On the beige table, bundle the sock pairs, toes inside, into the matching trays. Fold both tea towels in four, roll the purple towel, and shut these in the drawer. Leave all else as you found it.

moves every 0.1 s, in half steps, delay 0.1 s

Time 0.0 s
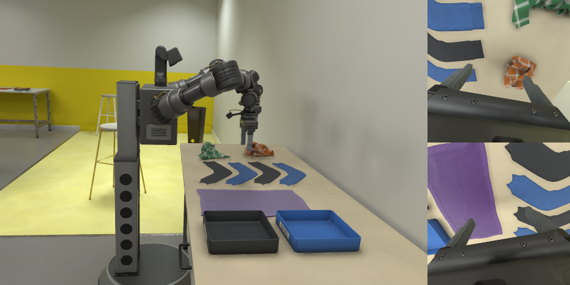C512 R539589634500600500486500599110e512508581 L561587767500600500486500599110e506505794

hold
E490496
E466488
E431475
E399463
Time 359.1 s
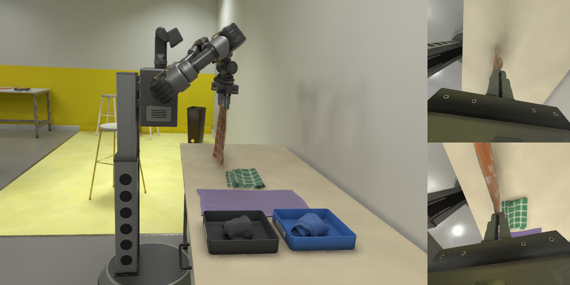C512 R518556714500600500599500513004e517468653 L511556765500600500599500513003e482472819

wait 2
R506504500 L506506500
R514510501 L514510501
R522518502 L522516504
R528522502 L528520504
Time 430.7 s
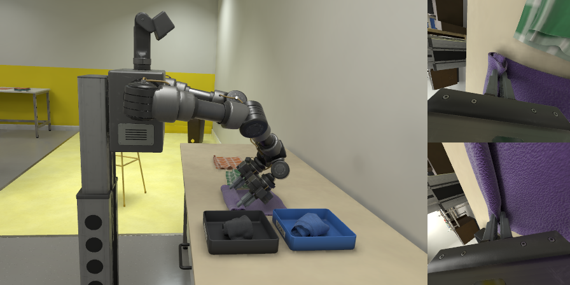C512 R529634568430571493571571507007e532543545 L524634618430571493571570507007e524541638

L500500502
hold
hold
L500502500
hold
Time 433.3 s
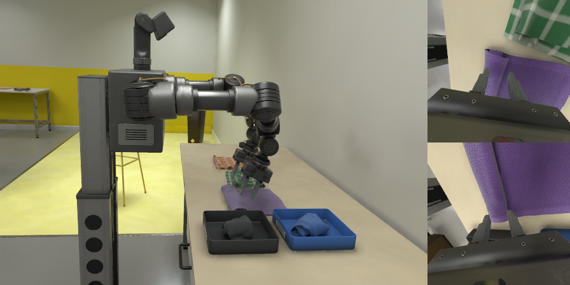C512 R534623569470595496595531509036e539524522 L529623619470595498595530510039e522523663

R474504498504500460500 L474504498503500462500
R474502498504500460500 L473504499504500460505
R474502498504500460500 L474502498504500460500
R474502498504500460505 L474502498504500460500
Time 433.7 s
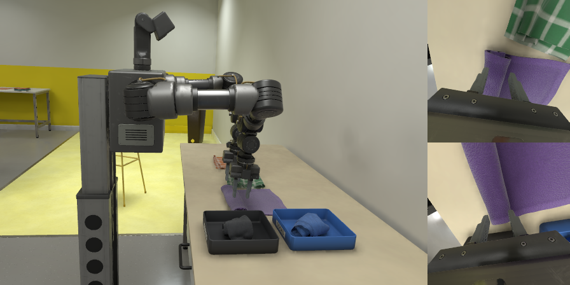C512 R529624568497600499599503510041e539522517 L524624618497600500599503510044e521521669

R474502498503500462500 L476502498504502460500
R476500498503500464500 L476500498503502464500
R486500499502500476500 L484498498502500476500
R494500500 L494500499500500490503
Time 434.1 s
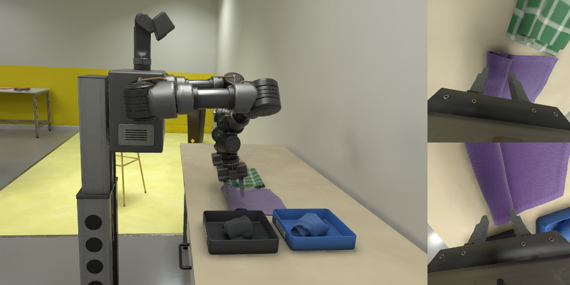C512 R525624568522598502597478509046e538522524 L520624618522598502597478509044e522522664

R500500500500500498500
hold
L500500500500500500500
hold
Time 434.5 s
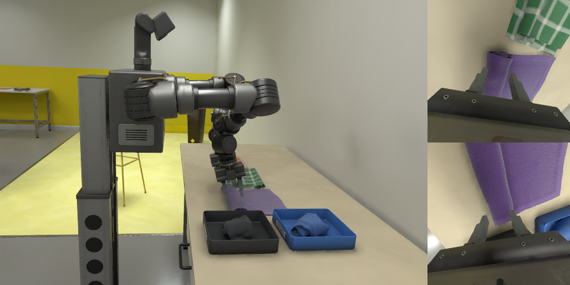C512 R524624568524597502597476509046e538522527 L520624618524597502597476510047e522522662

hold
hold
hold
R502518499500496492503 L496518499502496492500e507514473
R502536499502492484504 L492536498502494484504e512532452
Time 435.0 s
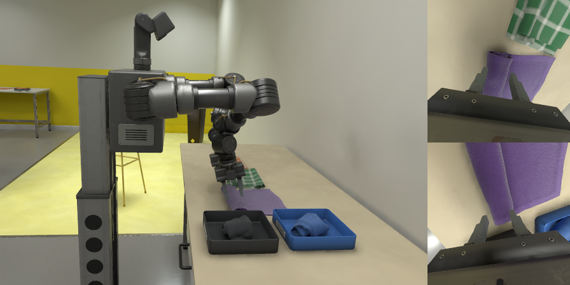C512 R524624568524597502597476509046e538522527 L519624618524597502597476510047e522522662

R502544499503492480500 L491544496503492480500
R504538499503492480500 L495538497502492482500
R504530499 L499530498501494488500
R500528500 L500528500500498494500
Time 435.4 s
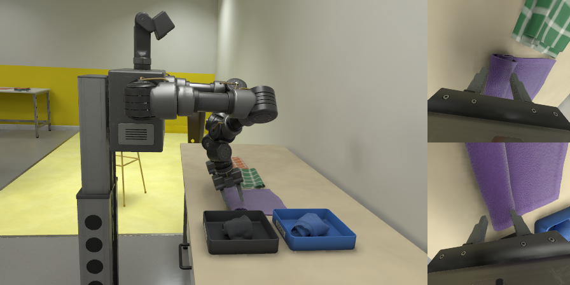C512 R525631568535594505593465513050e537529531 L518631617534594505593465514051e524529652

R500522500 L500522502
R500518500500500500494 L500518502500500500493
R502512500 L502510500
R504506501500500500487 L506506500500500500486
